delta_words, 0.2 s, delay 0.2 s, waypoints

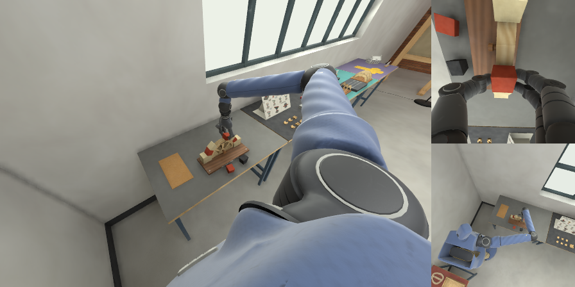R 80 725 791, 10 99 8, -58 -1 81, 41, tips 0 -32 176, 15 32 178, -15 32 178. Base. Head -40 45. Camera 875, 0 72 70, 100 0 0

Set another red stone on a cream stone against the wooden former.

R up 2 away 1 tipnear 1 open 6t500496500i500504500m500504500 B500500500 E502499
